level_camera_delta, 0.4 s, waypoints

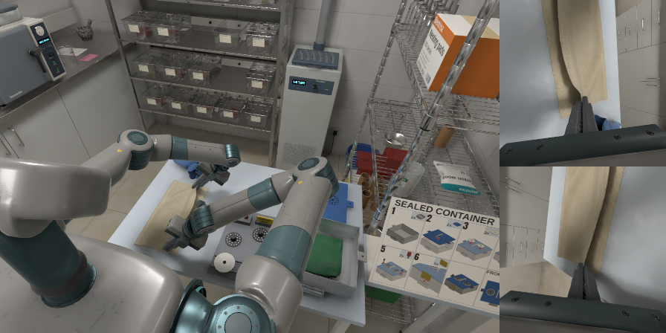R -273 882 541, -61 79 13, 77 62 -16, 2. L -216 883 835, -60 79 13, -77 -62 17, 2. Base. Camera 912, 1 68 74, 100 -2 0

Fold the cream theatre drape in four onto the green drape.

R502503499500500500501 L510502497500500500501 B500500500
